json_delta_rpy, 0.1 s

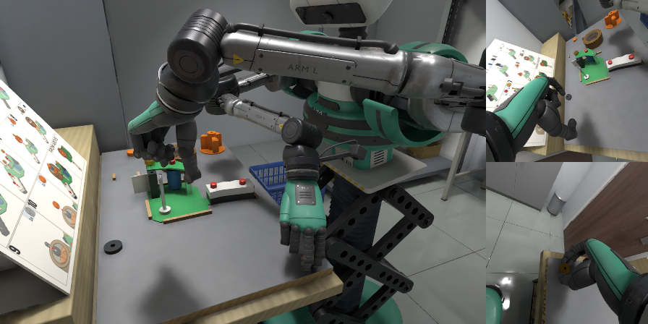R 314 268 35, 0 1 -100, 43 90 1, 21, tips 15 29 125, 24 64 125, 6 65 126, -10 40 66, -22 39 60. L 526 199 213, 1 -1 -100, -35 94 -1, 37, tips 15 -11 113, 15 -83 114, 7 -44 74, -10 -40 66, -21 -39 60. Base. Camera 587 643 440, -33 -84 -43, -93 36 -1

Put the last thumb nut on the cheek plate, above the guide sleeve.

{"right": {"grip": 0.20, "thumb": {"thumb_x": -0.1, "thumb_y": 1.8, "thumb_z": -0.8}, "middle": {"middle_x": 0.0, "middle_y": -0.1, "middle_z": -1.0}}}
